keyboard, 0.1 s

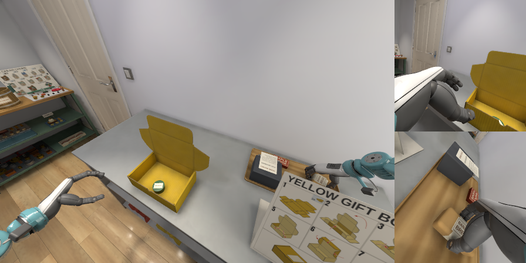R 561 567 323, 18 98 -4, -64 15 75, 53, tips 15 13 124, 21 80 125, 4 82 125. L -343 440 235, 72 52 45, 39 24 -89, 62, tips 15 -9 125, 21 -86 125, 4 -85 125. Base. Camera 602, 0 64 77, 100 0 0

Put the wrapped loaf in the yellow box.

R> x16 thumb 0 -3 0 index 1 2 0 middle 0 -1 0 L> x1
